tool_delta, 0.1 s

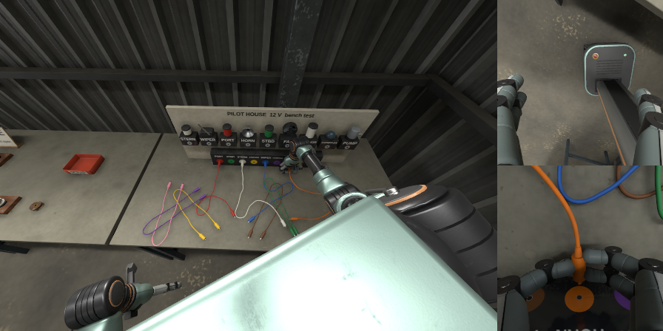R 225 766 527, 0 100 8, -100 0 1, 7, tips 0 -14 128, 12 11 130, -12 10 130. L -302 667 -20, 1 100 0, 93 -1 36, 126, tips 0 75 145, 12 -74 147, -12 -74 147. Base. Head -26 53. Camera 798, 0 80 60, 100 0 0

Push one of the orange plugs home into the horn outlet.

R487499501499500502493t500522483i500480487m500480487 L499500500500500500500 B500500500
